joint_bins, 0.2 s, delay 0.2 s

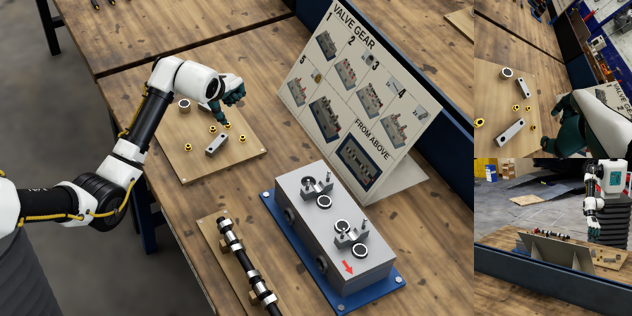R joints 39 9 82 9 -80 -22, 634 -302 124, 11 -21 -97, 96 28 5, 26, tips 15 18 124, 15 75 125, 7 44 74, -10 40 66, -21 39 59. Torso joints 401. Base. Camera -272 -834 1197, 56 31 -76, 49 -87 0

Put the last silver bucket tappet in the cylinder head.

135 112 107 124 140 103 69 128 128 128 128 128 128 128 128 128 128 128 128 128 128 128 128 128 128 128
